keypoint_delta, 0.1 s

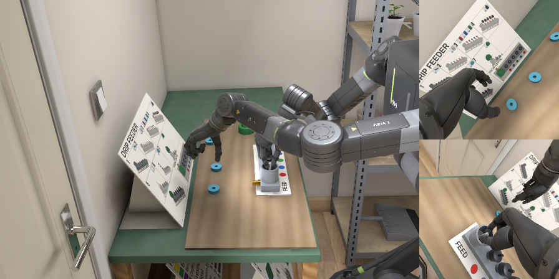R 141 739 1151, 0 100 0, -93 0 -38, 0, tips 15 36 124, 16 55 125, 7 45 62, -10 42 56, -22 42 51. L -58 697 1149, 0 100 0, 92 0 -40, 62, tips 15 -8 125, 24 -85 126, 6 -85 125, -10 -40 66, -21 -39 60. Base. Camera 843, -3 49 87, 100 7 0

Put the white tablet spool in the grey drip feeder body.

R500499500500500501500500500t500499500i500501500m500500500r500500500l500500500 L500500500504500498496500501t500500500i500500500m500499500r500500500l500500500 B500500500
